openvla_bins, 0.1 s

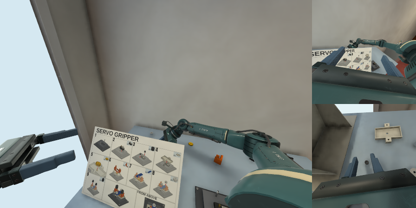R 12 257 633, -71 66 24, -5 -39 92, 38. L -220 100 269, 83 -15 53, 55 21 -81, 110. Base. Camera 1360, 0 -92 -39

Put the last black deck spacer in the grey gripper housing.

128 133 130 128 128 128 87 128 128 128 128 128 128 255 128 128 128
